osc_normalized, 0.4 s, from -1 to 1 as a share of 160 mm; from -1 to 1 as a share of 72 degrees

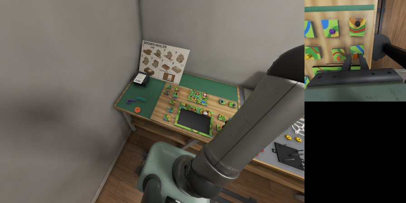R 335 -185 48, 0 0 -100, -100 -6 0, 24. Base. Camera -2 176 724, 51 20 -84, 37 -93 0

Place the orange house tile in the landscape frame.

[0.001, -0.005, -0.049, 0.000, 0.000, 0.000, 0.57, 0.000, 0.000, 0.000]
